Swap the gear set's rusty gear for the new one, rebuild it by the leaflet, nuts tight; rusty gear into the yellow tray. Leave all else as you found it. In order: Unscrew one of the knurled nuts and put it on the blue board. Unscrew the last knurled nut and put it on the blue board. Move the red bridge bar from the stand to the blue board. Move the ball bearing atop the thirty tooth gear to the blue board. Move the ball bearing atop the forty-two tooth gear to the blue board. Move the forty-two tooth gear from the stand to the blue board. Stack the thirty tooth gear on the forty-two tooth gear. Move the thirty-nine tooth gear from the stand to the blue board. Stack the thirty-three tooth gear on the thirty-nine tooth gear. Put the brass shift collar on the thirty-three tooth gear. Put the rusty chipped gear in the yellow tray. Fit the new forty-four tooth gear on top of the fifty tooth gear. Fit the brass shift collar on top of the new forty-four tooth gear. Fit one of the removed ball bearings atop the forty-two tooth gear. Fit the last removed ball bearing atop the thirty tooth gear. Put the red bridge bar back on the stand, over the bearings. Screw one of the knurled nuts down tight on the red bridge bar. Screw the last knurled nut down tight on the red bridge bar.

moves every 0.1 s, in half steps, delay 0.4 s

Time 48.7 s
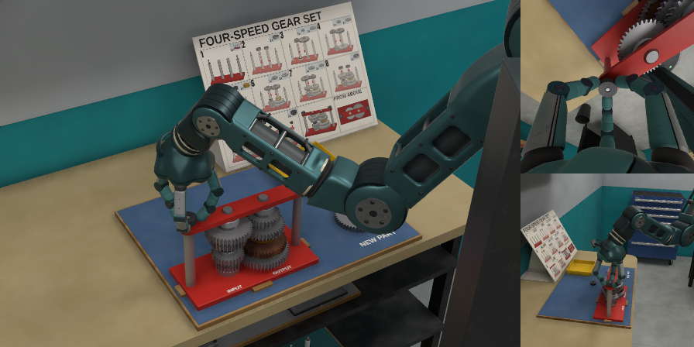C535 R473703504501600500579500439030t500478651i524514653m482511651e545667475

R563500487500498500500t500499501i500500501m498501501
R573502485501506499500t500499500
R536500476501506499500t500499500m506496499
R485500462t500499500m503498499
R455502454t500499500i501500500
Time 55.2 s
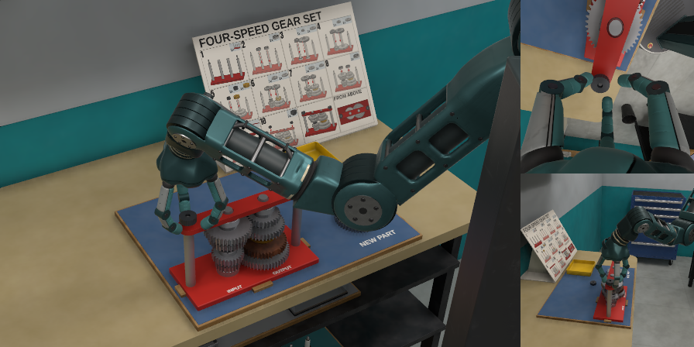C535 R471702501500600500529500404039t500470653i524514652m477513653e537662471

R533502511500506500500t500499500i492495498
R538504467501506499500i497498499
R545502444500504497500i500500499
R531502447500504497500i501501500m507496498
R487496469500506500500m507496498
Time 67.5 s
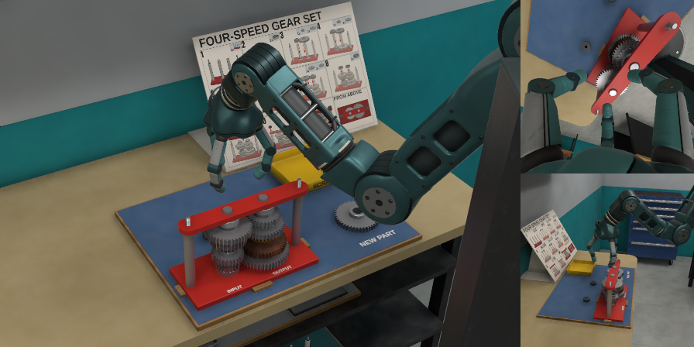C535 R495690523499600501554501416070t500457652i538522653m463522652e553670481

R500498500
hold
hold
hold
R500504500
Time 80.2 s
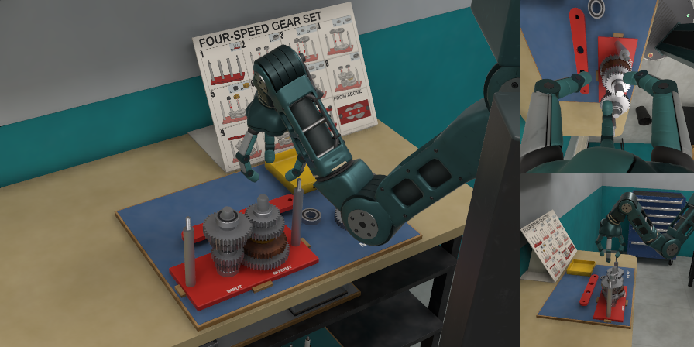C535 R505698530500600501511501401056t500464653i531518652m469518652e547686486

R484546482t500506500i495497500m505497500
R494536495499498501500t500512500i490494500m510494500
R501522499t500512500i490494500m510494500
R501510501t500502500i498499500m502499500
R500502500t500504498i496497498m504497498
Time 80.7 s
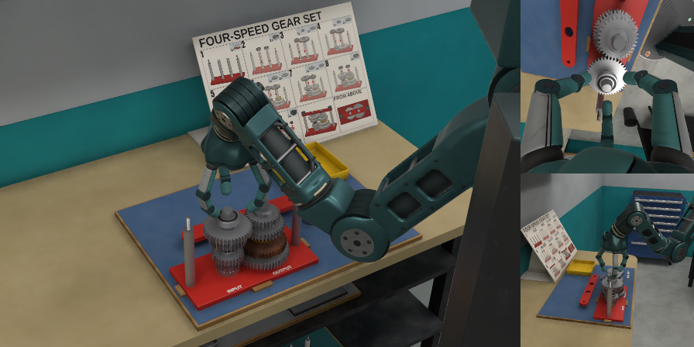C535 R490706514501600501525500403054t500465653i531518652m469518652e545687478

Rt500510495i488493494m512493494
Rt500516493i481489490m519489490
Ri483490491m517490491
Rt500514494
R501486499
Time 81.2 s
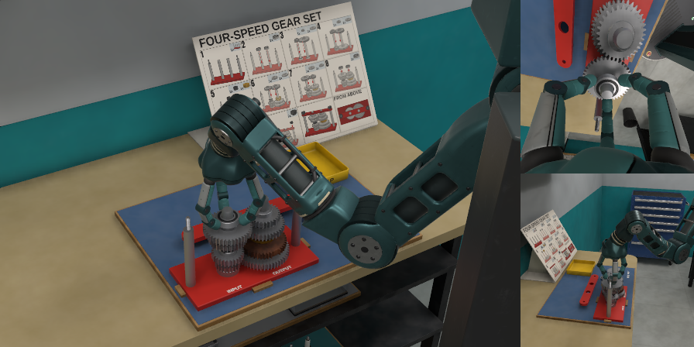C535 R490709514500600500526500403038t500473652i524514652m477514652e547688478

R501468499
R497450500
R492440503
R474450511500498500500
R447472522500496500500
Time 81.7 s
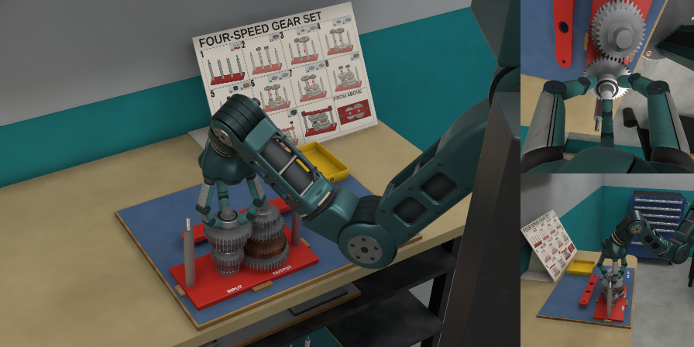C535 R490707514500600500526500403035t500474652i522513651m478513651e546687478

R428498532500496500500
R418516537500496500500
R422540535500494500500
R433562529
R446580524501496501500
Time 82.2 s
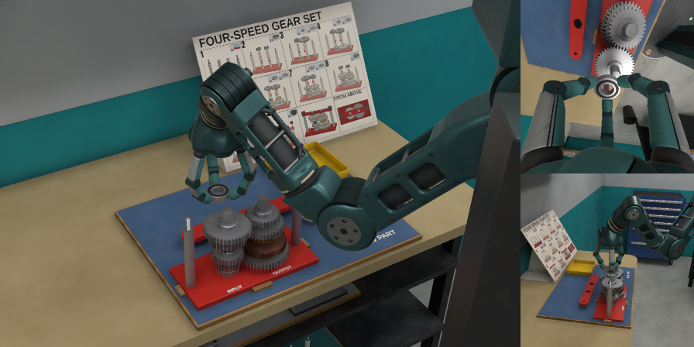C535 R482696518500600500528500404035t500474652i522513651m478513651e535678482

R456590519
R465596514
R475602510
R485598508500498503500
R494590503
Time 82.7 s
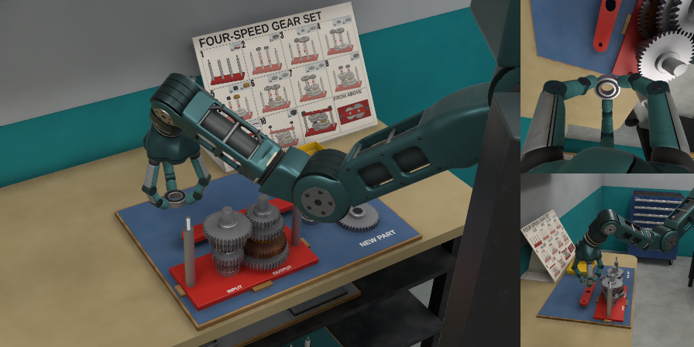C535 R464711526502600500532499405035t500474652i522513651m478513651e528670486

R499568501
R501544499i485491493m515491493
R500524500t500506498i492495497m508495497
R500510500t500499500i500500501m500500501
R501502501501500501500i501500500m499500500
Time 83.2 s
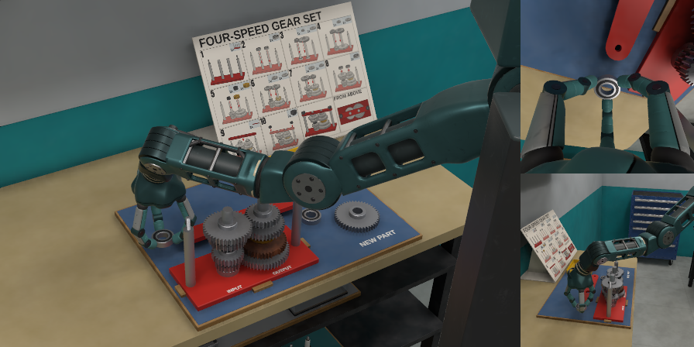C535 R460736528501600499533499406035t500474652i522513651m478513651e525665487

Rt500498500i501501500m499501500
Rt500498500i502501499m498501499
Rt500497500i503502500m497502500
Rt500492500i507504500m493504500
R500500500t500490501i506503501
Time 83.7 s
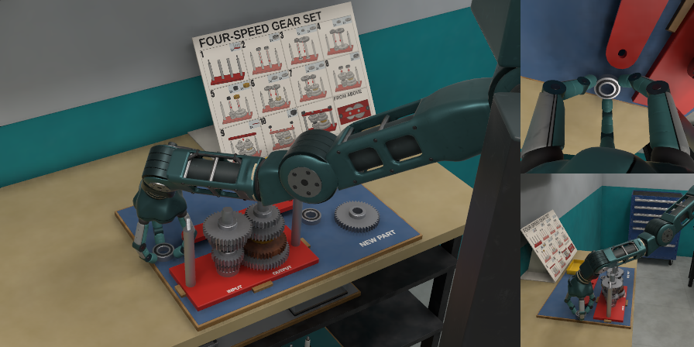C535 R459741528500600500533500406038t500472652i524514652m476514652e524665487

Rt500490501i505503501m494504501
Rt500493501i504502501
Rm499501501
Rt500499500i501500500m501499500
R500488500t500507498i493496498m508495498
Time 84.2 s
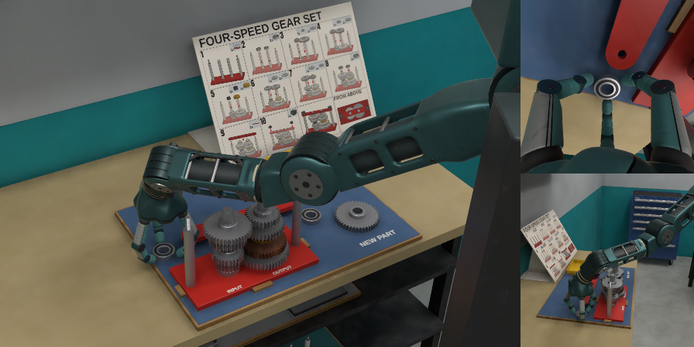C535 R460741528500600500533500406052t500464652i529517652m470517651e524665487

R501468501t500514496i485491495m515491495
R503450500t500518495i480489492m519489492
R507442498t500498502i506503502m494503502
R508436500t500486503i517510504m483510504
R510436501t500478503i524514505m476514505
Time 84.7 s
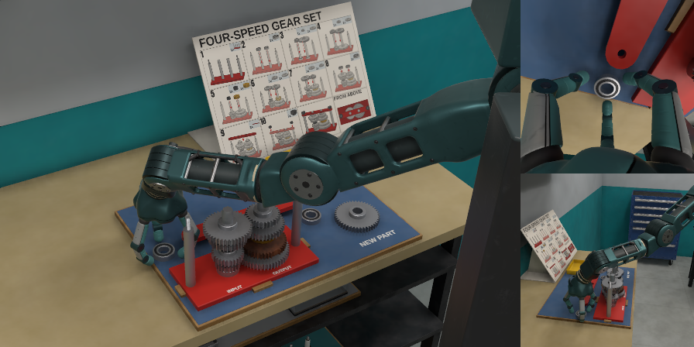C535 R459739528500600500533500406050t500464652i528516651m472516651e525667487

R511438502t500480501i521512502m480511502
R517440499t500483500i517510500m484510500
R523442499i511507500
R528444499499498499500
R534444498t500498500
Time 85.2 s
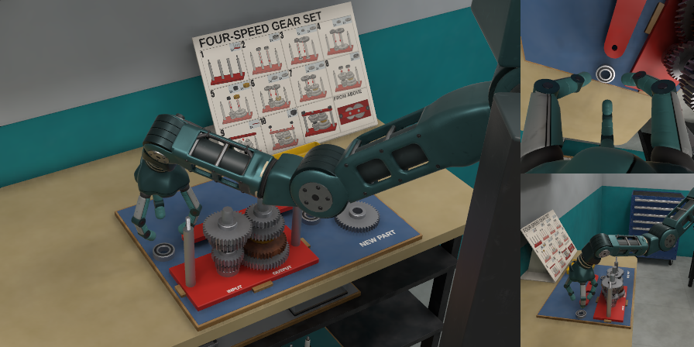C535 R461723528500600501533501406066t500457652i535520652m464521652e529671486

R537446498
R541454494
R547464486500498500500
R554478479
R557486473
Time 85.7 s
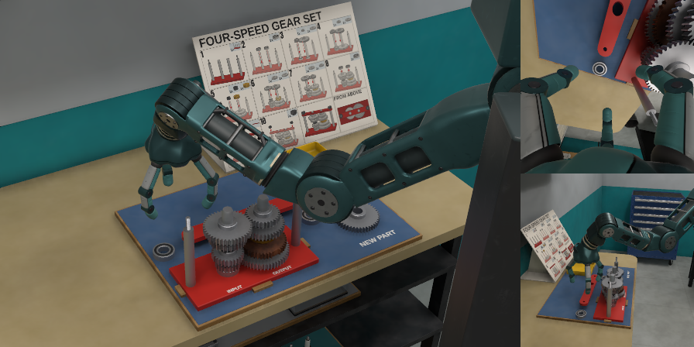C535 R469707527500600500534500406096t500444652i549528652m451528652e532674486

R552494466500498497500
R548498459
R539512463
R528530469
R517546481
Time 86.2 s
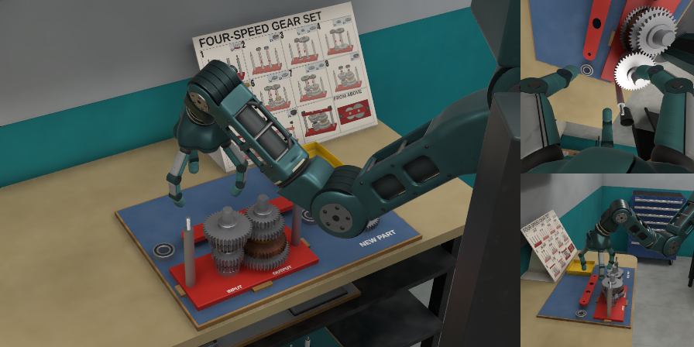C535 R482700522499600500535501406096t500443652i549528652m451528652e539681483

R507558493t500501500i499500500m501499500
R501554499t500507500i494497500m506497500
R500542500t500512500i490494500m511494500
R500524500500498500500t500512500i489494500m510494500
R500510500t500503500i496498500m504497500
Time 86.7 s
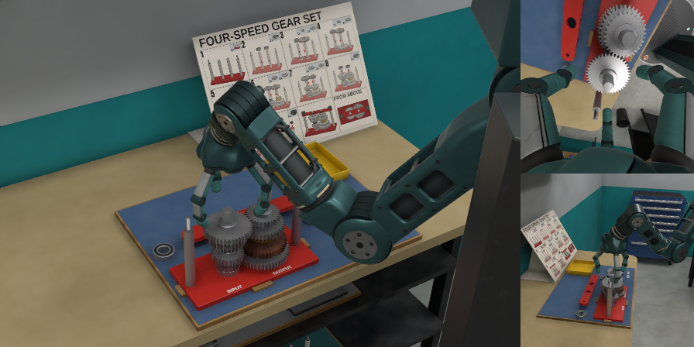C535 R490707514500600500535500406096t500443652i549528652m451528652e547688478

Rt500507499i491495499m509495499
Rt500514497i483490496m517490496
Rt500517497i480488495m521488495
Rt500516497
hold
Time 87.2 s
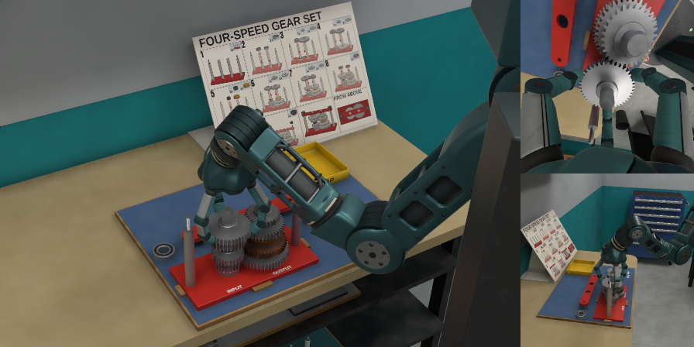C535 R490714514500600500536500407077t500453652i540523652m460523652e550689477

R500488500m519489495
R500466500
R500438500
R500416500
R502420513
R506444535
R510470563
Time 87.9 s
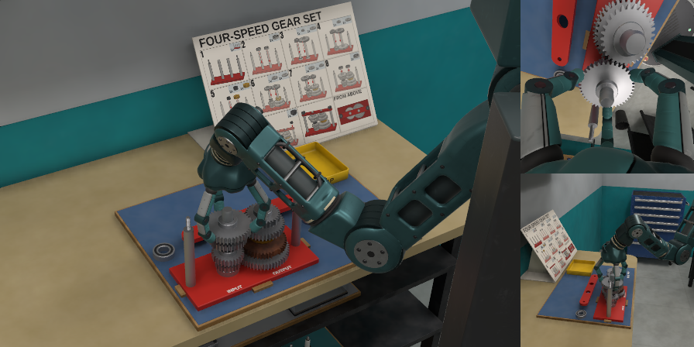C535 R490708514501600500536500407075t500454652i539523652m461523652e547688478

R511488589
R515500600
R516506601
R514522591
R514546580
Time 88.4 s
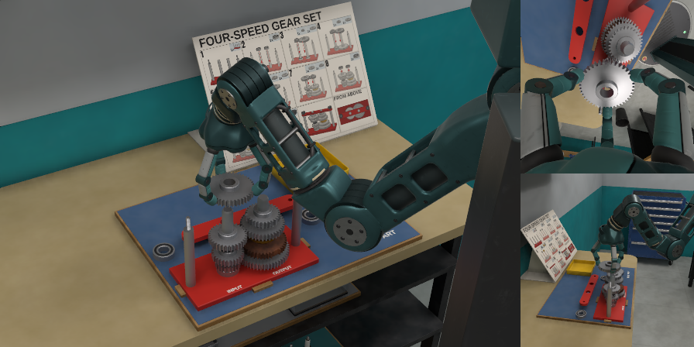C535 R492696524501600500536500407075t500454652i539523652m461523652e542682487

R512564573
R511570572
R512572573
R511572575m519488495
R509572573i482488495m519488495
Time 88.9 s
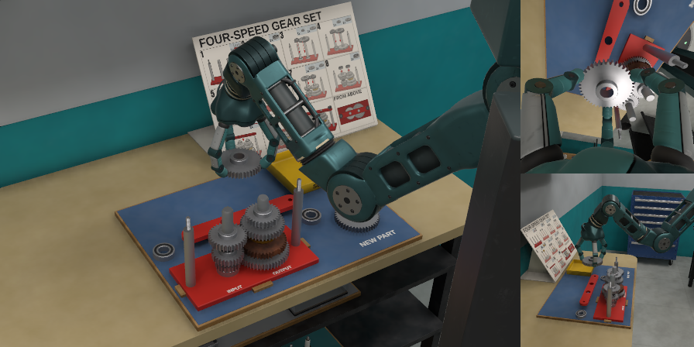C535 R495704549501600499536499407075t500454652i539523652m461523652e546680497

R511570572i482488495m519488495
R510572558i482488495m519488495
R506572538i482488495m519487495
R501560517i482488495m519487495
R499540504t500515497i483489495m518488495
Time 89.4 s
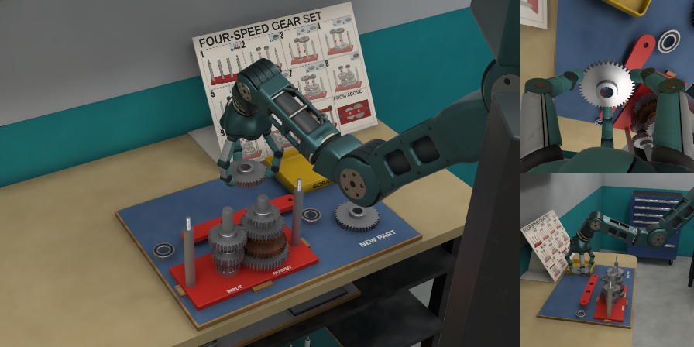C535 R498725569501600499536499407075t500454652i539523652m461523652e548676506

R499522499t500507499i492495499m509494499
R499506499501500501500t500499500i500500501m500500501
Ri501500500m499501500
R499502499t500498500i501501500m499501500
Rt500498500i501501499m498501499
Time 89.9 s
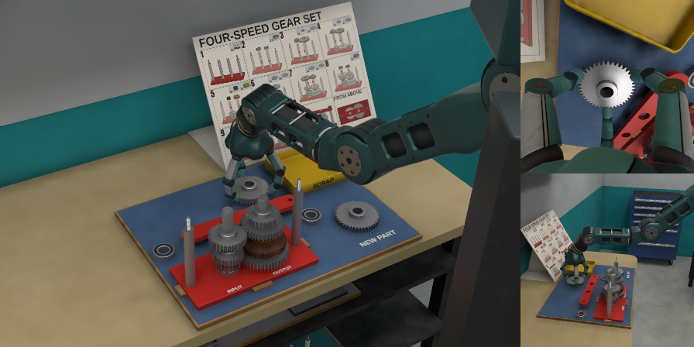C535 R499741576501600500536499407075t500454652i539523652m461523652e548672510

Rt500497500i502501500m497502500
Rt500492500i508505500m491505500
hold
Rm492504500
Ri502501500m495503500
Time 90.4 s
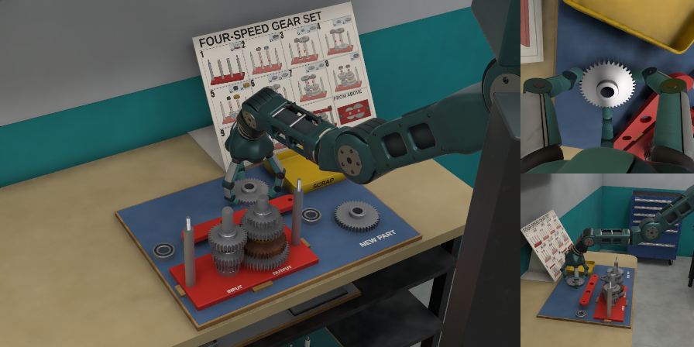C535 R499741576500600500536500407081t500451652i542524652m459524652e547672510

R500496500
R501480499
R501460493m501500500
R504442471500498500500m502499500
R507430450500496500500t500504500i497498500m503498500
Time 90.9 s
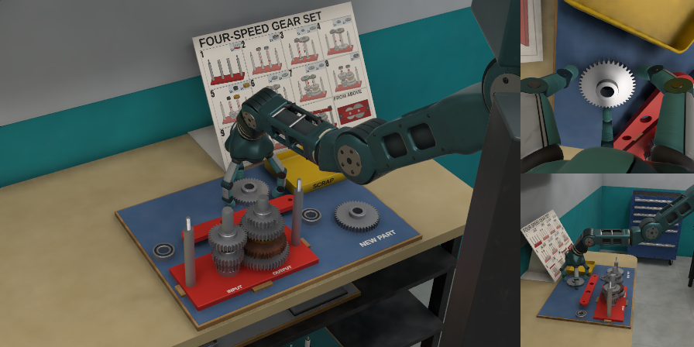C535 R499741576500600500536500407098t500443652i549528652m450529652e548672510

R509428433500494500500t500509500i492496500m507496500
R511430426499494499500t500511500i490494500m511494500
R509430425499494499500t500502500i497498500m503498500
R508430426499494499500t500507499i490494499m511494499
R509430425497494497500t500503500i497499500m503498500
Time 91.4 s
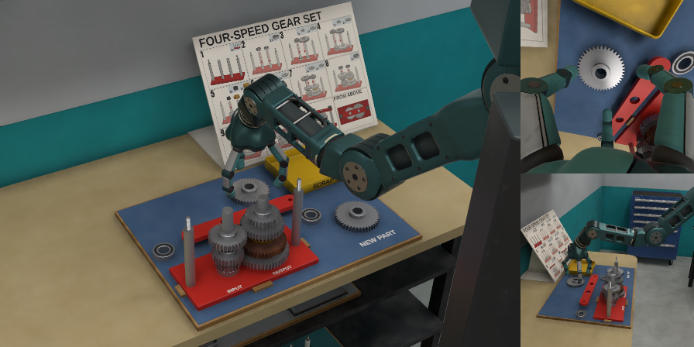C535 R500727569500600501538501407095t500445652i548528652m451528652e551680502

R509430425497494497500t500505500i494497500m506497500
R509432425t500511499i488493498m513493498
R509442425499496499500t500499500i501501500m499500500
R510466420499494499500
R510492420497492500500t500494501
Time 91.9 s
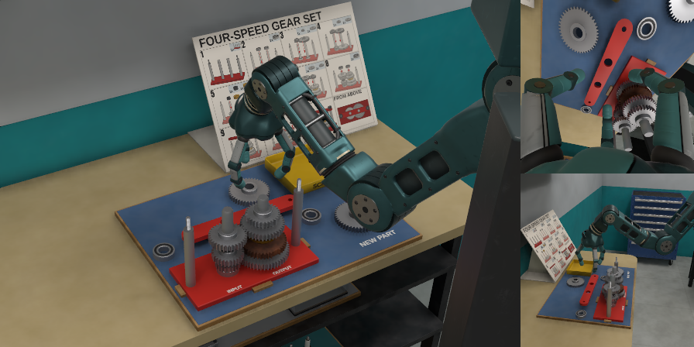C535 R503708548500600501543501410071t500456652i537522652m462522652e552685494

R508520434
R505544456499496499500
R502562480
R501568496499500499500t500503500i497498500m503498500
R500554500t500509500i492496500m508496500
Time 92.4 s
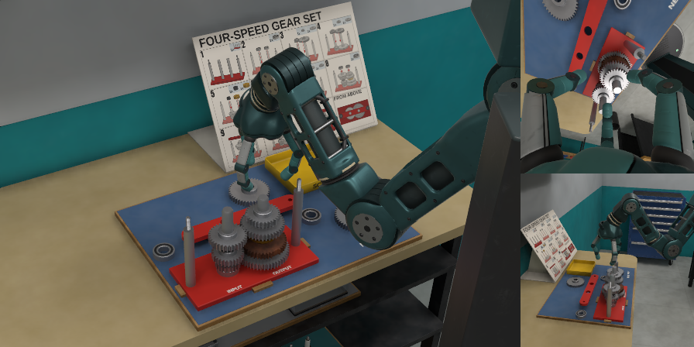C535 R505699528499600501548501412072t500455652i538522652m462522652e553689485

R500532500t500512500i490494500m510494500
R500514500t500508500i494496500m507496500
Rt500504499i495497499m505497499
Rt500509497i488493496m511493496
Rt500515494i480489492m519489492
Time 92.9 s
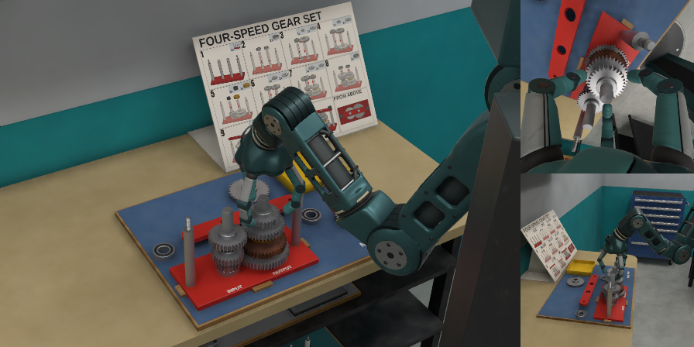C535 R506713524500600500548500413063t500461653i534520652m465520652e560693479

Rt500515494
hold
R500494500
R500476500t500514496
R500452500
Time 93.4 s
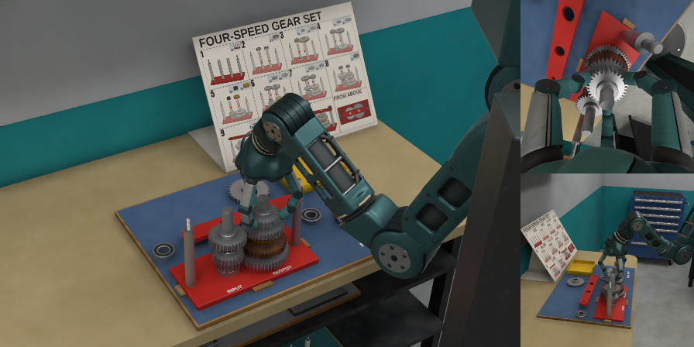C535 R506715524500600500548500412053t500465652i530517652m470517651e561694479

R500428500
R500418506
R497436524
R494464548500502500500
R491488575500504500500
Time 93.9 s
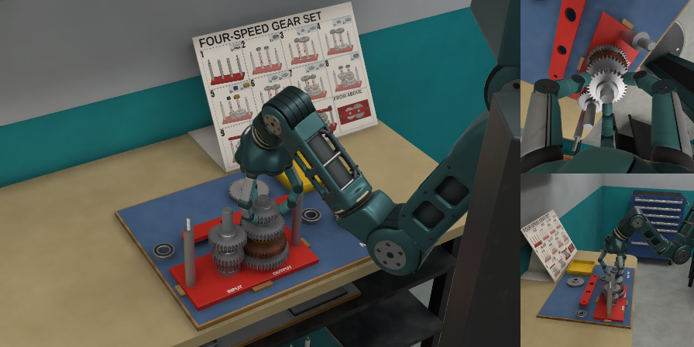C535 R506708524500600500548500413053t500465652i530517652m470517651e556691482

R489502595500506500500
R489520601500506500500
R488534600500506500500
R488540597501506501500
R488542597501506501500
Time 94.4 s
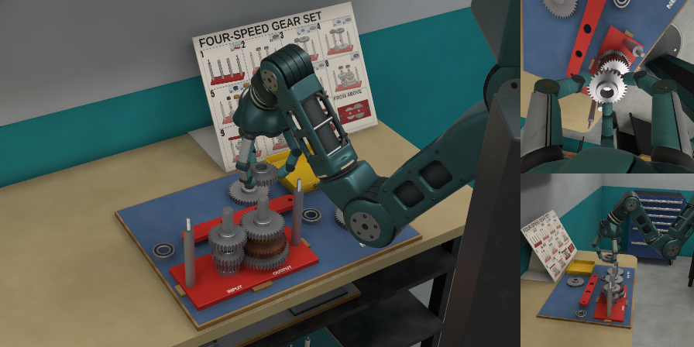C535 R504697536500600500547500412053t500465652i530517652m470517651e550684493

R489542595501506501500
R492540590503506503500
R492530568
R494518546501502501500
R497508521503502500500
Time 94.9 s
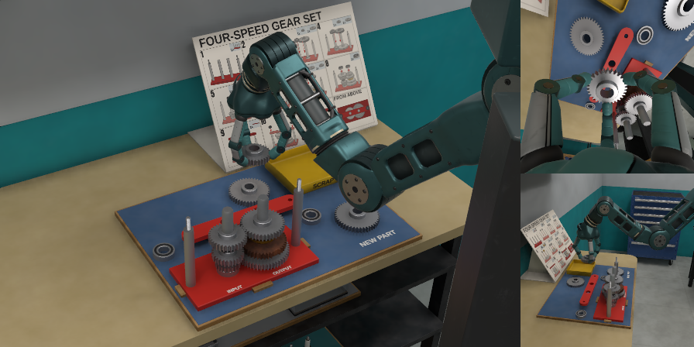C535 R501707563501600499542498409053t500465652i530517652m470517651e548676505

R497502506
hold
R500498500501500501500
R501498499
hold
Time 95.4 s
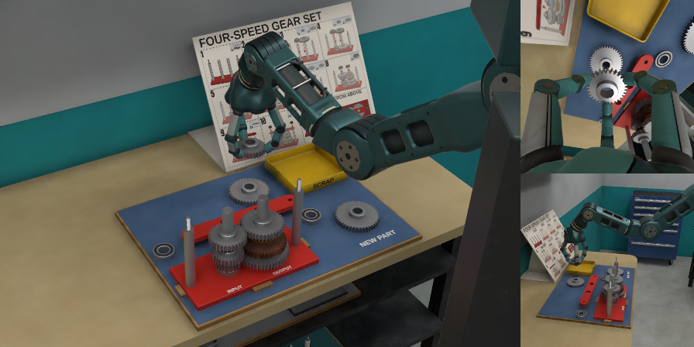C535 R499713576501600500539499408053t500465652i530517652m470517651e547671511

hold
R500514500
R500534500
R501556499
R500570500
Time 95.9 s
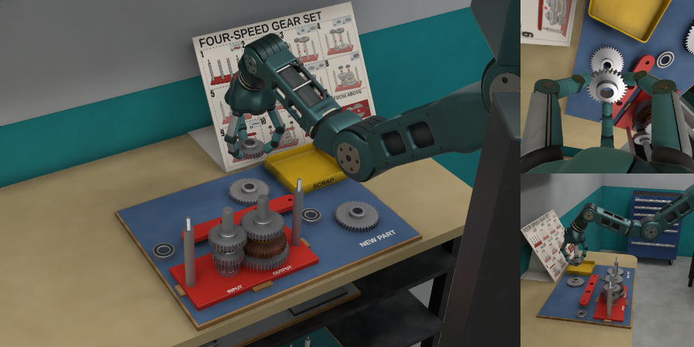C535 R499713576500600500539500408053t500465652i530517652m470517651e547671511

R500572500
R501564499i482488493
R501544499i482488493
R501526499t500511497i487491495m513492496
R500510500t500504499i495497499m505497499
